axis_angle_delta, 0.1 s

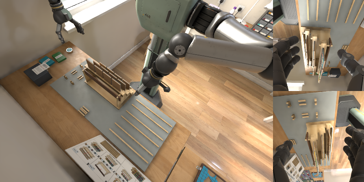R 425 -385 1173, 0 24 -97, -100 2 1, 110, tips 0 -65 145, 23 62 147, 0 62 147, -23 62 147. L 434 154 1166, 2 -26 -97, 100 -2 3, 80, tips 0 50 145, 23 -48 147, 0 -48 147, -23 -48 147. Base. Camera 776 296 1742, -45 -23 -86, -60 79 11

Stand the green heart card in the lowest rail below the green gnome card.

right position: 0.0 0.0 0.0; gripper: 10.9; thumb: 0.0 0.0 0.0; index: 0.0 0.0 0.0; middle: 0.0 0.0 0.0; ring: 0.0 0.0 0.0
left position: 0.5 2.1 0.5; rotation: 0.56 0.79 -0.25 1.6; gripper: 8.0; thumb: 0.0 0.0 0.0; index: 0.0 0.0 0.0; middle: 0.0 0.0 0.0; ring: 0.0 0.0 0.0
base: 0.0 0.0 0.0
